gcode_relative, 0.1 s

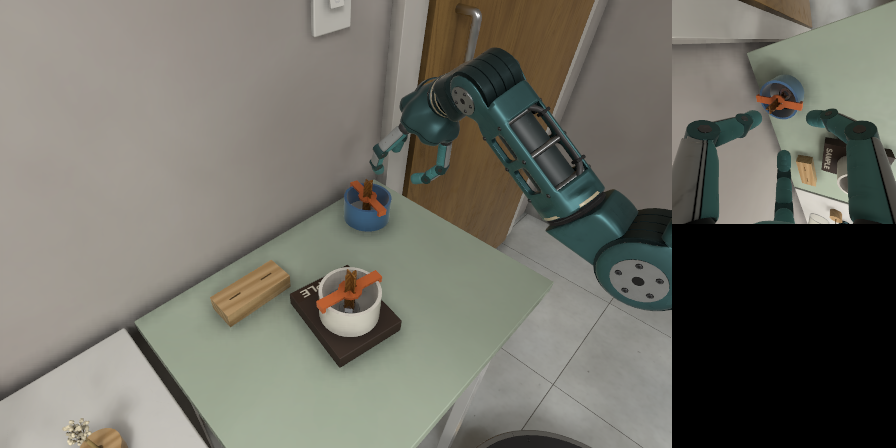R 537 -177 159, 39 -9 -92, -41 87 -26, 60, tips 0 -38 152, 33 19 153, -33 19 153. Camera 350 416 558, 34 -67 -66, -89 -46 1

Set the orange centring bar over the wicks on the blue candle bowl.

G91 G1 X0.0 Y0.0 Z0.0 A0.0 B0.0 C0.0 S60.3
